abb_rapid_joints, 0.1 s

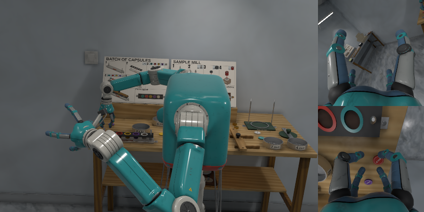R joints 52 71 -61 81 87 -76 59, 483 -467 59, 0 2 -100, 77 -63 -1, 46, tips 0 -30 123, 30 0 123, 0 29 124, -30 0 124. L joints 1 54 35 123 -72 56 -115, 416 376 385, 72 -69 -7, -69 -72 2, 126, tips 0 73 123, 73 0 123, 0 -73 123, -73 0 123. Torso joints 461. Base. Camera 59 1449 844, 6 -94 -32, -100 -8 4
T_ROB_R: MoveAbsJ [52.3,71.2,-61.4,81.0,86.7,-75.8,59.1], vmax, fine, tool0;
T_ROB_R: g_MoveTo 45.9;
T_ROB_R: Set_thumb [0.0,-29.8,122.9];
T_ROB_R: Set_index [29.8,0.0,123.2];
T_ROB_R: Set_middle [0.0,29.4,123.5];
T_ROB_R: Set_ring [-29.7,0.0,123.5];
T_ROB_L: MoveAbsJ [0.8,53.7,34.7,122.8,-72.2,56.2,-115.1], vmax, fine, tool0;
T_ROB_L: g_MoveTo 126.1;
T_ROB_L: Set_thumb [0.0,72.7,123.1];
T_ROB_L: Set_index [72.8,0.0,123.1];
T_ROB_L: Set_middle [0.0,-72.8,123.1];
T_ROB_L: Set_ring [-72.8,0.0,123.1];
Set_torso [460.8];
Set_base [0.0,0.0,0.0];

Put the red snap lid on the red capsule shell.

T_ROB_R: MoveAbsJ [54.1,66.6,-61.6,70.9,86.2,-76.1,53.4], vmax, fine, tool0;
T_ROB_R: g_MoveTo 45.8;
T_ROB_R: Set_index [29.5,0.0,123.3];
T_ROB_R: Set_middle [0.0,29.3,123.6];
T_ROB_R: Set_ring [-29.6,0.0,123.6];
T_ROB_L: MoveAbsJ [0.7,53.6,34.7,122.8,-72.2,56.2,-115.2], vmax, fine, tool0;
Set_base [-0.1,0.0,0.0];
